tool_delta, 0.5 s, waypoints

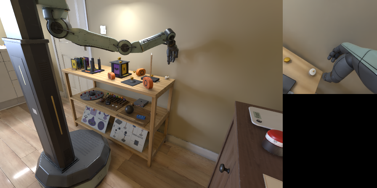R 266 229 1218, 5 99 9, 52 -10 85, 56, tips 20 19 149, 30 93 150, 8 94 150, -13 49 80. Base. Camera 1185, 1 42 91, 100 -3 0

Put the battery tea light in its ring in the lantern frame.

R502491588500500500501t500500500i500501500m500500500r500500500
